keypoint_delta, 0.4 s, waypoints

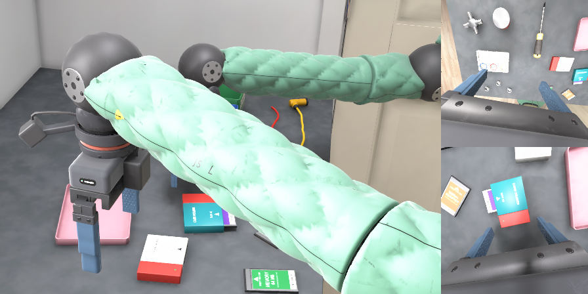R -5 723 1097, 2 97 -26, -100 0 -8, 92. L -109 529 683, 0 100 0, 27 0 96, 110. Camera 1570, 2 51 86, 100 -4 0

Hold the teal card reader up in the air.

R501532492498501500498499500 L500500500
